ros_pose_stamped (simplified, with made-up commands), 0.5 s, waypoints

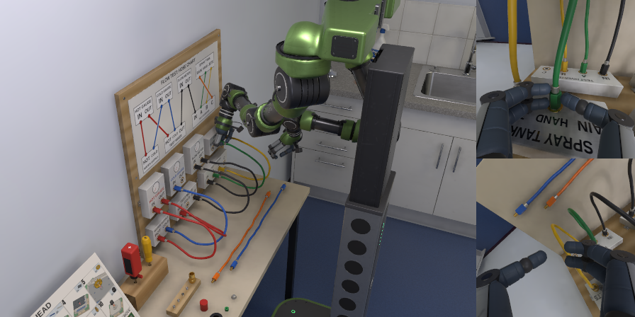R 307 -248 1027, 47 9 -88, 46 82 33, 23, tips 0 -21 130, 12 20 130, -12 20 130. L 540 -208 1055, 16 -17 -97, 7 98 -16, 13, tips 0 15 127, 12 -15 130, -12 -16 130. Base. Camera -260 1354 2106, 36 -76 -54, -91 -42 -1
right_pose: {position: {x: 0.3074, y: -0.2482, z: 1.0274}, orientation: {x: 0.276, y: 0.929, z: 0.111, w: 0.218}}
right_gripper: {position: 0.0235}
right_thumb: {thumb_x: 0.0000, thumb_y: -0.0209, thumb_z: 0.1295}
right_index: {index_x: 0.0115, index_y: 0.0198, index_z: 0.1303}
right_middle: {middle_x: -0.0115, middle_y: 0.0197, middle_z: 0.1302}
left_pose: {position: {x: 0.5396, y: -0.2083, z: 1.0549}, orientation: {x: 0.027, y: 0.993, z: -0.083, w: 0.081}}
left_gripper: {position: 0.0132}
left_thumb: {thumb_x: 0.0000, thumb_y: 0.0150, thumb_z: 0.1271}
left_index: {index_x: 0.0115, index_y: -0.0150, index_z: 0.1301}
left_middle: {middle_x: -0.0115, middle_y: -0.0156, middle_z: 0.1299}
base: {forward: 0.0000, left: 0.0000, turn_left: 0.000}

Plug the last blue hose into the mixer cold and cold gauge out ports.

right_pose: {position: {x: 0.2998, y: -0.2537, z: 1.0189}, orientation: {x: 0.289, y: 0.923, z: 0.116, w: 0.228}}
right_gripper: {position: 0.0238}
right_thumb: {thumb_x: 0.0000, thumb_y: -0.0208, thumb_z: 0.1296}
right_index: {index_x: 0.0115, index_y: 0.0197, index_z: 0.1303}
right_middle: {middle_x: -0.0115, middle_y: 0.0196, middle_z: 0.1303}
left_pose: {position: {x: 0.5227, y: -0.1952, z: 1.0869}, orientation: {x: 0.027, y: 0.988, z: -0.086, w: 0.123}}
left_gripper: {position: 0.0246}
left_thumb: {thumb_x: 0.0000, thumb_y: 0.0219, thumb_z: 0.1297}
left_index: {index_x: 0.0115, index_y: -0.0199, index_z: 0.1303}
left_middle: {middle_x: -0.0115, middle_y: -0.0203, middle_z: 0.1307}
base: {forward: 0.0001, left: 0.0000, turn_left: 0.000}
